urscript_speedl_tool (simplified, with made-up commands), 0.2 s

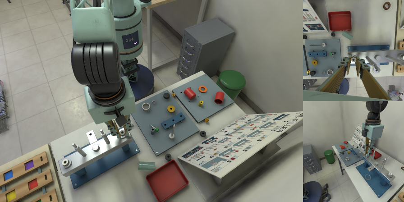R -108 600 267, 0 100 0, -94 0 -34, 19. Base. Camera 764, 0 83 56, 100 0 0

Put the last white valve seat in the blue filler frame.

speedl(in_tool([0.000, 0.000, 0.000, 0.00, 0.01, -0.04]), a=5)
rq_move(212)
set_base([0.000, 0.000, 0.00])
